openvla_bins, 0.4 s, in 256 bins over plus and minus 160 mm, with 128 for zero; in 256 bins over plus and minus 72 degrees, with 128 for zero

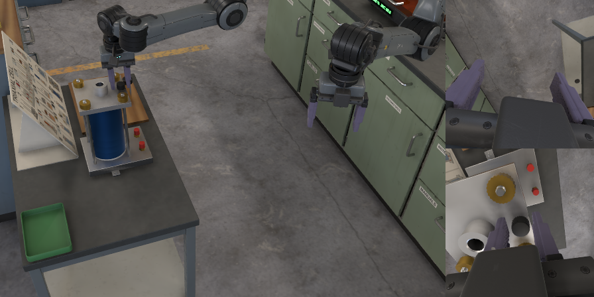R -307 -196 1570, -4 74 67, 96 -15 22, 35. L 256 -61 1214, -4 74 67, -99 -10 6, 94. Base. Camera 1191, 4 -74 -67

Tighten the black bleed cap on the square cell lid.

128 129 128 131 71 76 94 128 128 128 128 128 128 255 128 128 128
